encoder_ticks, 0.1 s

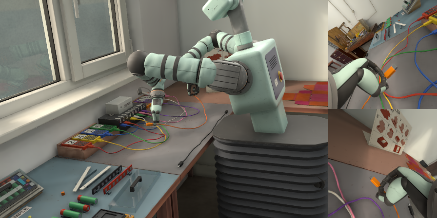R joints 101 69 -95 119 -137 134 -35, 428 -290 65, 11 -6 -99, -53 -85 -1, 0, tips 15 34 91, 16 45 92, 5 38 52. L joints 112 38 -102 100 -116 124 -19, 448 128 54, 11 7 -99, 53 -85 0, 0, tips 15 -35 91, 16 -46 92, 5 -38 52. Torso joints 157. Base. Camera -233 1386 573, 43 -85 -30, -90 -42 -8
3195,2831,963,3406,484,3573,1652,0,15,34,91,16,45,92,5,38,52,3320,2478,888,3189,725,3464,1833,0,15,-35,91,16,-46,92,5,-38,52,157,0,0,2048

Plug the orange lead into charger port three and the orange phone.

3230,2814,930,3372,459,3540,1562,0,19,58,71,21,22,72,5,38,52,3353,2427,857,3122,708,3444,1722,0,21,-62,65,23,-19,65,5,-38,53,157,0,0,2048
